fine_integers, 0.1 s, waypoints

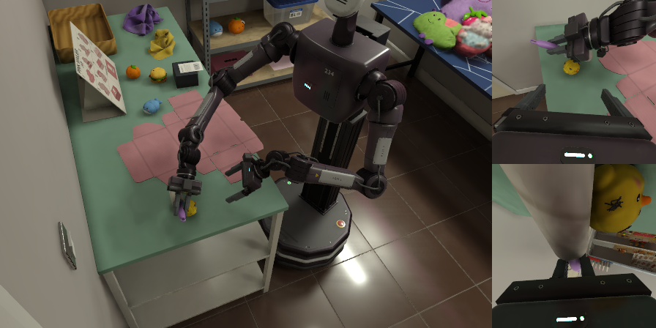R 728 -63 874, 67 58 -46, -74 57 -36, 21. L 546 -14 918, 59 -49 -64, -65 -76 0, 110. Base. Camera 1130 624 2015, -48 -46 -75, -73 69 4
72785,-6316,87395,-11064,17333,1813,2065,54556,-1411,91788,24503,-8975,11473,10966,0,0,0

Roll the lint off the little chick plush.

73471,-6206,86762,-11104,17334,1810,32,54603,-1476,91744,24502,-8978,11479,10966,-34,76,0
